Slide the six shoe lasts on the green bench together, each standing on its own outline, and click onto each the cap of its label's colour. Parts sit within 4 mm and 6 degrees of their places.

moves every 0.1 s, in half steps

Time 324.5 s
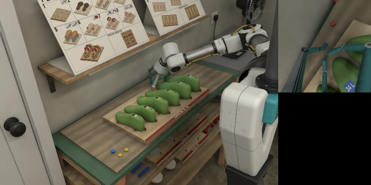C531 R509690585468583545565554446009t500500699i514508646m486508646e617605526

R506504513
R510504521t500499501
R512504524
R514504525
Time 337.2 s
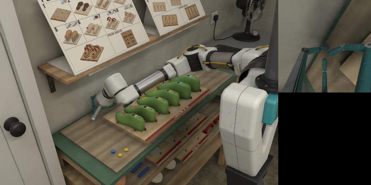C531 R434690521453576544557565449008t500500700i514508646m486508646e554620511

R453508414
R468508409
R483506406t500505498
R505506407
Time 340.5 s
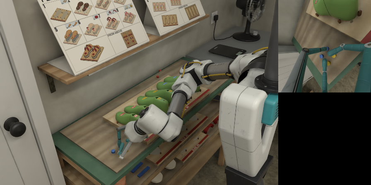C531 R469689458453577543557564449012t500505698i514508646m486508646e552634504

R513444531499500498500t500503499
R523426551t500495502
R531412571497500497500t500493503
R539402585497500497500t500493503
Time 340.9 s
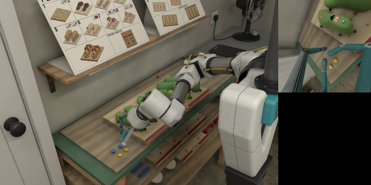C531 R473677467453578542558563448010t500502699i514508646m486508646e557628510

R541396594496502495500
R542396598e591418564
R543404603497500497500e600424556
R545420606497500497500
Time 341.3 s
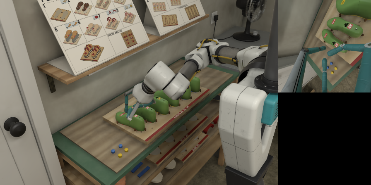C531 R478664481455579541558561447008t500500700i514508646m486508646e570616520

R545448611497500497500
R546478619
R547504626500500497500
R548522630500500497500
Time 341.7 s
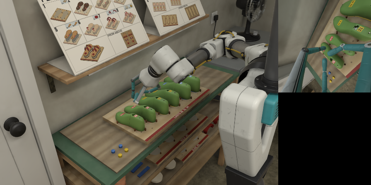C531 R486658500456580540559560446008t500500700i514508646m486508646e590610526

R549532632
R549536634
R549538634500500500500
R549540634
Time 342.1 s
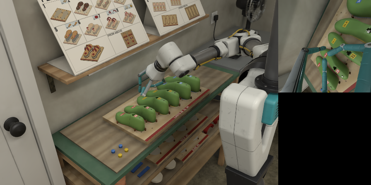C531 R494665525457581540560559446008t500500700i514508646m486508646e609610526

R549538634500500500500
R549540634
R549538634500500500500
R549538634e559488486
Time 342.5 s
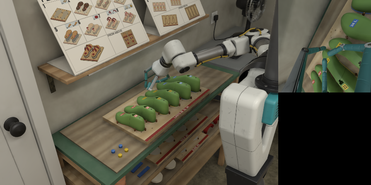C531 R501672547457581539561558446008t500500700i514508646m486508646e623609524

R552536635e548486488
R552532635
R554528635
R557524635503502503500
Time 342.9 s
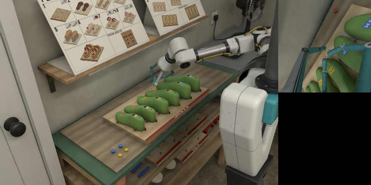C531 R510677569457581539561558446008t500500700i514508646m486508646e629607523

R559522634
R559520634504500505500
R555518626
R546518613505500503500
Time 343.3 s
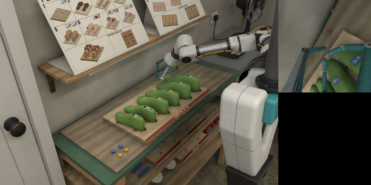C531 R518681591455580540559560446008t500500700i514508646m486508646e632606522

R536514588
R522512560
R511506535
hold
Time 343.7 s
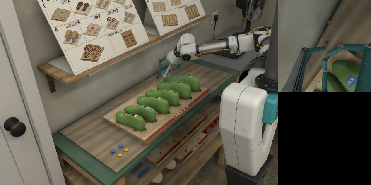C531 R522683601455579541559561447008t500500700i514508646m486508646e631607522

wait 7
R499496496
hold
hold
R497498503
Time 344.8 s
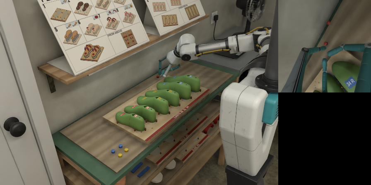C531 R522684601455579541559561447008t500500700i514508646m486508646e630607522

R495502510
R491510518500502500500
R487516522
R487522522
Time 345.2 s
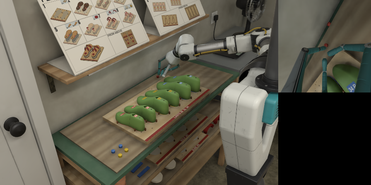C531 R521685604455579541559561447008t500500700i514508646m486508646e628608523

R490524516
R495524510
R497520503
R500512500
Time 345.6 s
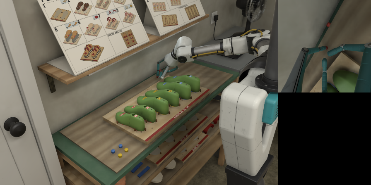C531 R519689607455579541558561446008t500500700i514508646m486508646e625610523

R499506496
R495506494
R487506490e487500503
R473506481501500502500
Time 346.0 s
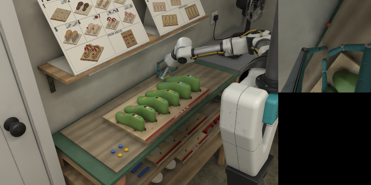C531 R519690607455579542558561447009t500499700i514508646m486508646e624610523

R458506473
R445506463503498503500t500501499
R437504457503498503500t500502499
R432504451503498503500t500503499
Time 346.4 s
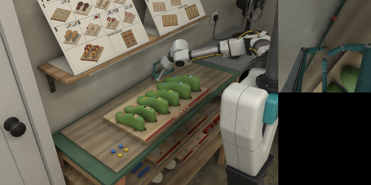C531 R513690603454578543557563447010t500498700i514508646m486508646e621611524

R429504445
R430504436501498502500t500503499
R430504431t500503499
R431504425t500504499
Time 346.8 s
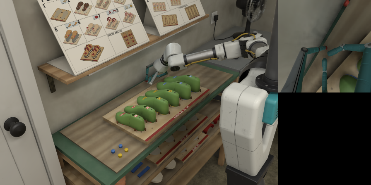C531 R502690595453577544557564449009t500499700i514508646m486508646e617614524

R431504422
R430504421
R431504422
R430504421t500504499
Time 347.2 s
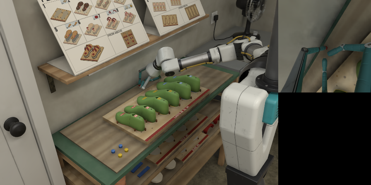C531 R490690583453576544557565449009t500499700i514508646m486508646e611617524

R431504419
R431504419
R431504419t500504499e449514499
R431504422
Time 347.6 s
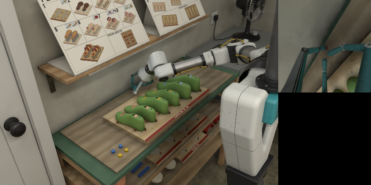C531 R481690572452576544557565449009t500500700i514508646m486508646e603620524

R430504421
R431506419t500504499
R431506419
R433506421
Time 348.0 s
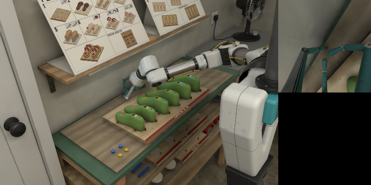C531 R471690561452576544557565449008t500500700i514508646m486508646e594622523

R433506421
R433506421
R431506419
R431506419
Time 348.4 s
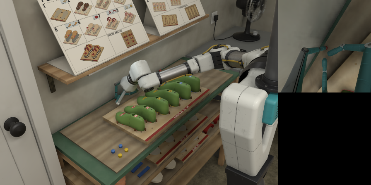C531 R460690549452576544557565449008t500500700i514508646m486508646e584625521

R431506419
R431506419
R433506421
R433506421
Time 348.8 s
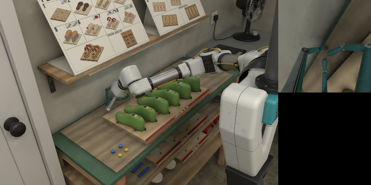C531 R448690536452576544557565449008t500500700i514508646m486508646e572627517

R433506421
R431506419
R431506419
R431506419
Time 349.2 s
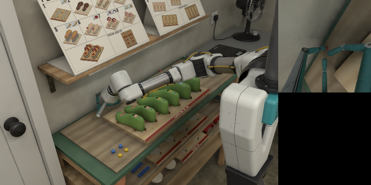C531 R438690525452576544557565449008t500500700i514508646m486508646e561629512

R434506420
R441506416
R453506414
R469506408
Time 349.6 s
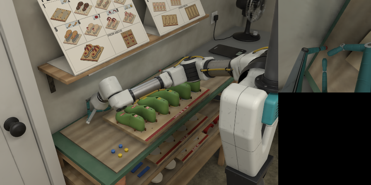C531 R428690512453576544557565449009t500500700i514508646m486508646e550630505

R485506402t500504498e468510472
R498506399e475512474
R505506398t500505498e479512476
R510506397t500506498
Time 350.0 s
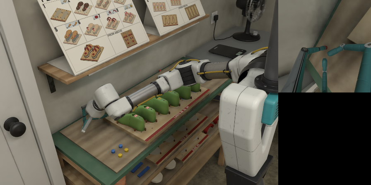C531 R426690500452576544557565449009t500499700i514508646m486508646e545631501

R515506398
R526506401
R538506409
R552504416t500507498
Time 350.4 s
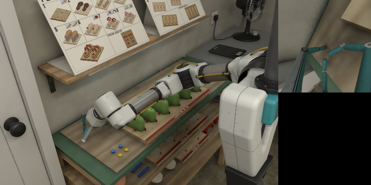C531 R429690485452576544557565449009t500499700i514508646m486508646e543634497

R562506421
R570506428
R574506429
R575506428
